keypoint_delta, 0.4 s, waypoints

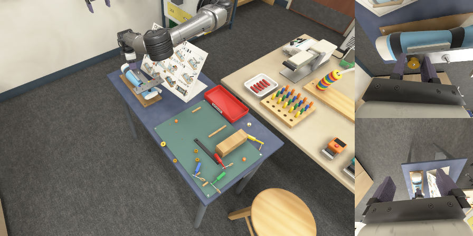R -445 586 1227, 0 100 0, 76 0 64, 94. L -261 789 968, -1 100 2, 29 2 -96, 36. Base. Camera 927, 0 80 60, 100 1 0

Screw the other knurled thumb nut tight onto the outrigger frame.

R500500500 L509474480506499500491500494 B499500500
